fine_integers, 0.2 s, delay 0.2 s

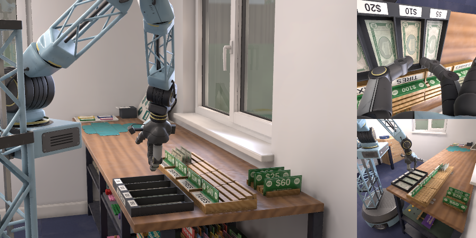R 480 -142 121, 18 31 -94, 58 74 35, 14, tips 0 -19 176, 30 125 157, 0 18 178, -30 125 157. Base. Camera -819 -1223 539, 79 59 -15, 60 -80 0
48030,-14226,12072,9742,28612,5410,1374,0,-1947,17611,3034,12450,15722,0,1758,17817,-3034,12486,15672,0,0,0

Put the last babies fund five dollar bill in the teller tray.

53658,-12842,15452,13323,27123,3143,1284,0,-1927,17597,3034,12427,15792,0,1743,17826,-3034,12485,15674,-4,-2,0
